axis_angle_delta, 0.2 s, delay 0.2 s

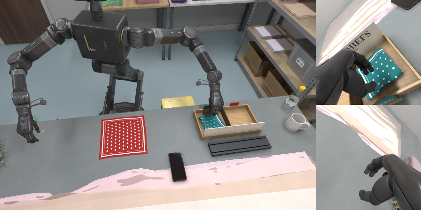R 581 -205 126, 0 0 -100, 95 33 0, 40, tips 15 19 124, 24 74 126, 7 75 125, -10 40 66, -21 39 59. L 162 728 78, 5 2 -100, -94 -35 -6, 23, tips 15 -28 124, 24 -65 125, 6 -66 125, -10 -40 66, -21 -39 60. Base. Camera 997 555 1081, -62 -13 -77, -21 98 1

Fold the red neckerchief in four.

right position: -3.8 9.2 -1.5; gripper: 4.0; thumb: 0.0 0.0 0.0; index: 0.0 0.0 0.0; middle: 0.0 0.0 0.0; ring: 0.0 0.0 -0.1; little: 0.0 0.0 0.0
left position: 1.4 -2.7 5.4; rotation: -0.95 0.24 -0.17 0.1; gripper: 4.0; thumb: 0.0 0.9 0.0; index: 0.0 -0.9 0.0; middle: 0.0 -0.9 0.0; ring: 0.0 0.0 0.0; little: 0.1 0.0 0.0
base: 0.0 0.0 0.0
